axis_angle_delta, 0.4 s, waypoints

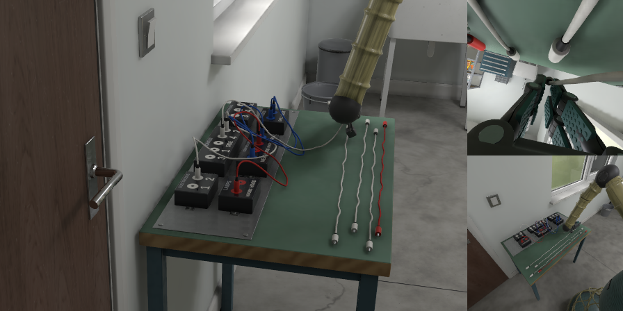R 611 -521 53, -15 -94 -32, 99 -16 2, 11. Camera 845 1581 802, 5 -91 -40, -100 -6 2

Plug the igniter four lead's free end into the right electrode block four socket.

position: 4.3 0.6 9.5; rotation: 0.49 -0.65 -0.58 15.6; gripper: 0.0
